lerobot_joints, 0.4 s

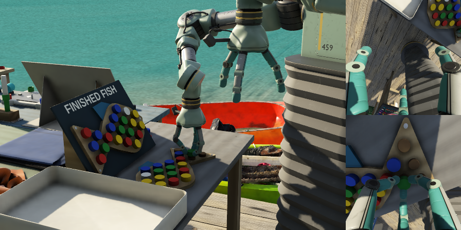R joints 69 70 -107 119 -137 74 67, 336 -368 43, 0 0 -100, -86 51 0, 23, tips 0 -17 146, 17 10 146, -19 11 145. L joints 100 13 -86 98 -119 117 -43, 452 -7 340, 0 0 -100, 0 -100 0, 142, tips 0 82 147, 71 -41 147, -71 -41 147. Torso joints 478. Base. Camera 1198 739 601, -56 -78 -30, -81 58 -1
{"right_j1.pos": 68.9, "right_j2.pos": 70.5, "right_j3.pos": -106.9, "right_j4.pos": 119.2, "right_j5.pos": -137.3, "right_j6.pos": 73.5, "right_j7.pos": 66.9, "right_grip.pos": 16, "right_thumb_x.pos": 0.0, "right_thumb_y.pos": -17.4, "right_thumb_z.pos": 145.6, "right_index_x.pos": 16.7, "right_index_y.pos": 10.4, "right_index_z.pos": 145.6, "right_middle_x.pos": -18.7, "right_middle_y.pos": 10.8, "right_middle_z.pos": 145.3, "left_j1.pos": 100.0, "left_j2.pos": 12.8, "left_j3.pos": -85.7, "left_j4.pos": 97.6, "left_j5.pos": -118.7, "left_j6.pos": 116.8, "left_j7.pos": -43.4, "left_grip.pos": 100, "left_thumb_x.pos": 0.0, "left_thumb_y.pos": 82.0, "left_thumb_z.pos": 146.6, "left_index_x.pos": 71.1, "left_index_y.pos": -41.0, "left_index_z.pos": 146.5, "left_middle_x.pos": -71.1, "left_middle_y.pos": -41.1, "left_middle_z.pos": 146.5, "t1.pos": 478.2, "forward.pos": 0.0, "left.pos": 0.0, "turn_left.pos": 0.0}

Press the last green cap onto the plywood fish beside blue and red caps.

{"right_j1.pos": 64.4, "right_j2.pos": 68.0, "right_j3.pos": -106.9, "right_j4.pos": 114.6, "right_j5.pos": -138.3, "right_j6.pos": 68.8, "right_j7.pos": 68.4, "right_grip.pos": 6, "right_thumb_x.pos": 0.0, "right_thumb_y.pos": 4.6, "right_thumb_z.pos": 133.3, "right_index_x.pos": -9.3, "right_index_y.pos": -7.6, "right_index_z.pos": 126.6, "right_middle_x.pos": 10.0, "right_middle_y.pos": -3.8, "right_middle_z.pos": 127.3, "left_j1.pos": 100.0, "left_j2.pos": 12.6, "left_j3.pos": -85.8, "left_j4.pos": 97.2, "left_j5.pos": -118.7, "left_j6.pos": 116.8, "left_j7.pos": -43.7, "left_grip.pos": 100, "left_thumb_x.pos": 0.0, "left_thumb_y.pos": 82.0, "left_thumb_z.pos": 146.6, "left_index_x.pos": 71.1, "left_index_y.pos": -41.1, "left_index_z.pos": 146.5, "left_middle_x.pos": -71.1, "left_middle_y.pos": -41.1, "left_middle_z.pos": 146.5, "t1.pos": 478.1, "forward.pos": 0.1, "left.pos": 0.0, "turn_left.pos": 0.0}
